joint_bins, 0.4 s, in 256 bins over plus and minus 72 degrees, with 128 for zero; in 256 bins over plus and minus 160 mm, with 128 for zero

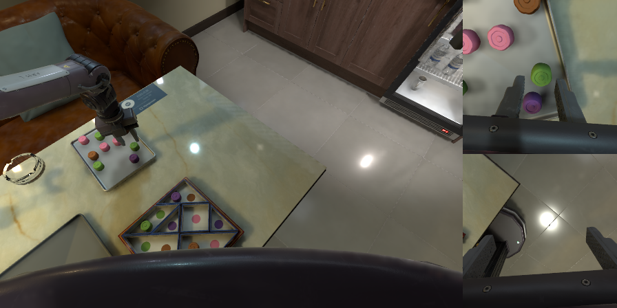R joints -15 146 11 83 -83 54 100, 457 -437 485, 1 0 -100, 0 -100 0, 110. L joints 85 38 -116 60 -62 11 -44, 572 341 59, 0 0 -100, 34 -94 0, 36. Torso joints 751. Base. Camera 124 -2 696, 51 -1 -86, -2 -100 0

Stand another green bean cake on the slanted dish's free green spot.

128 128 128 128 128 128 128 255 122 125 128 123 133 128 127 70 128 128 128 128
